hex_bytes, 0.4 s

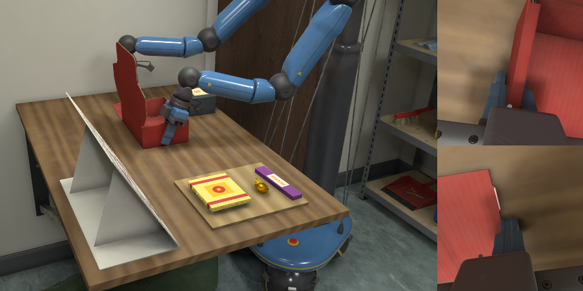R -322 725 1839, 0 100 0, -44 0 90, 0. L -144 715 1466, -34 92 -17, -45 0 90, 13. Base. Camera 738, 2 44 90, 100 -5 0

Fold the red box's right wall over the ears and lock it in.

7F67DF716ACE7FA805FF0802809802800800800F688017FD7FD
